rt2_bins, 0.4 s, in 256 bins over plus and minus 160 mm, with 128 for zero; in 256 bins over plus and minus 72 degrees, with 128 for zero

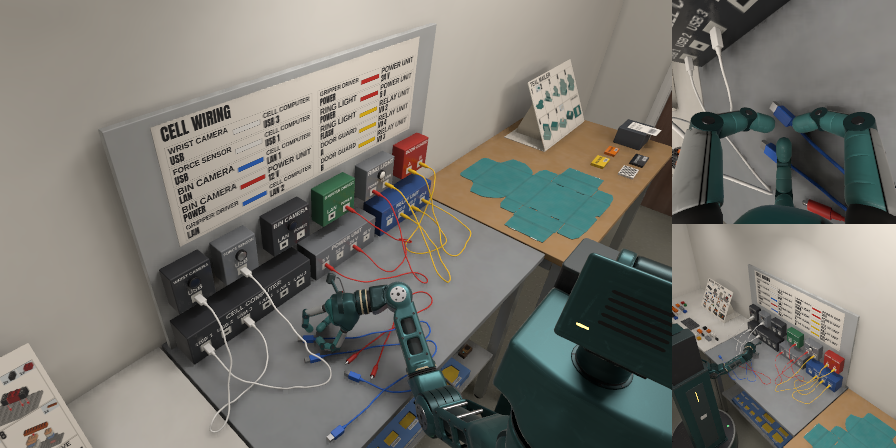R -19 -565 26, 45 -46 -77, -53 55 -64, 24, tips 0 -20 136, 17 10 137, -17 10 137. Base. Camera 512 5 976, -58 -54 -61, -69 72 1

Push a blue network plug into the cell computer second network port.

0 132 124 113 128 128 129 214 128 128 128 128 128 128 128 128 128 128 128 128
